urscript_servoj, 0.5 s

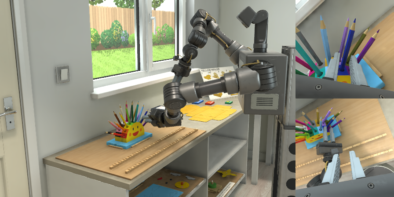R joints 135 13 -113 126 -69 8 51, 480 -129 313, 41 -9 -91, -50 -85 -14, 22. L joints 80 2 -130 85 32 -53 -137, 647 -108 119, 83 -52 -20, -47 -46 -75, 22. Torso joints 672. Base. Camera 284 1664 614, 19 -96 -20, -98 -19 -2
servoj([2.3503, 0.2239, -1.9709, 2.2003, -1.2023, 0.1318, 0.8897]) # right
rq_move(205) # right
servoj([1.3918, 0.0335, -2.2763, 1.4876, 0.5536, -0.9176, -2.3889]) # left
rq_move(205) # left
set_torso([0.672])
set_base([0.000, 0.000, 0.0000])

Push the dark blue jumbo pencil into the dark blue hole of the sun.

servoj([1.5070, 0.0890, -2.3430, 1.7927, 0.7397, -1.0922, -2.5341]) # left
set_base([0.000, 0.000, 0.0002])
